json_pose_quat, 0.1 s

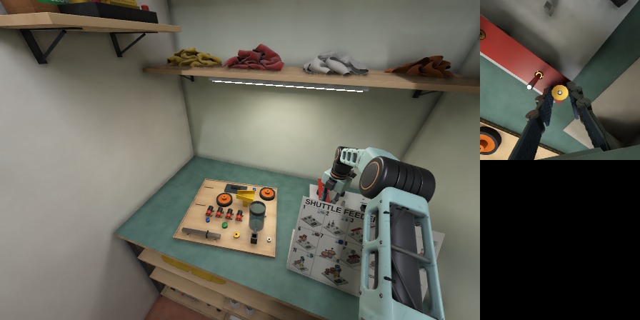R 688 -31 105, 0 0 -100, -60 -80 0, 29. Base. Camera 4 164 757, 78 28 -56, 33 -94 0
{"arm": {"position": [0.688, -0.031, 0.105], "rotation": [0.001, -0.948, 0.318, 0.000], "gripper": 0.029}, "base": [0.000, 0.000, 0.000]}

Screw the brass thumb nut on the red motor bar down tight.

{"arm": {"rotation": [0.001, -0.940, 0.342, 0.000], "gripper": 0.000}}
